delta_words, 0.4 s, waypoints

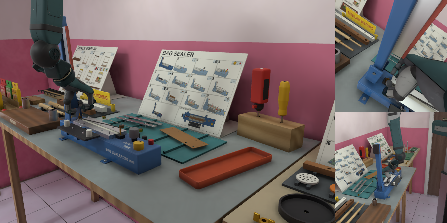R -291 255 918, -15 98 13, 72 2 70, 11, tips 17 29 106, 18 66 108, 6 44 74. Base. Camera 1138, 0 26 96, 100 1 0

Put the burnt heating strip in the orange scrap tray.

R down 21 away 1 tipaway 0t500500500i500500500m500500500 B500500500
